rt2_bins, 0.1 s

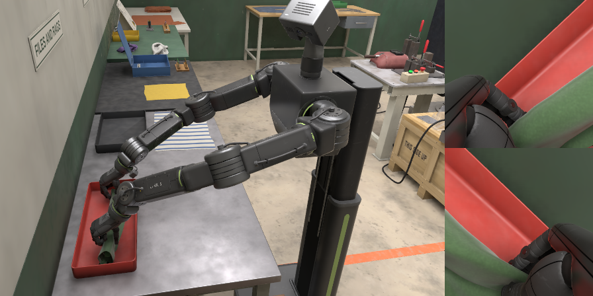R 700 -81 19, 0 0 -100, 100 -1 0, 2, tips 12 28 106, 21 41 105, 7 44 106, -9 36 47, -18 35 42. L 702 160 31, 0 0 -100, -100 1 0, 20, tips 13 -10 106, 22 -42 106, 7 -42 107, -8 -35 51, -18 -34 46. Base. Camera 541 1030 822, -18 -85 -49, -98 19 3

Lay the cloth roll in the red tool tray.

0 128 128 128 128 128 128 255 128 128 128 128 128 128 128 128 128 128 128 128 128 128 128 128 128 128 128 128 128 240 128 128 128 128 128 128 128 128 128 128 128 128 128 128 128 128 128 128
